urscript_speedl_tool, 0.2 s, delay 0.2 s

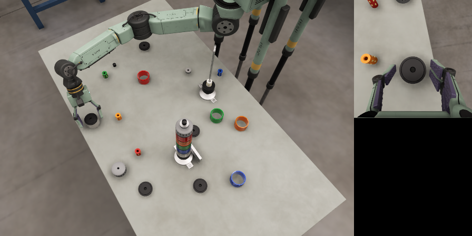R -393 1078 547, 20 88 -43, -91 0 -42, 80. Base. Camera 1117, -1 89 45, 100 1 0

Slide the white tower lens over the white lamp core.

speedl(in_tool([-0.007, 0.003, 0.005, -0.13, 0.54, 0.16]), a=5)
rq_move(86)
set_base([0.000, 0.000, 0.00])
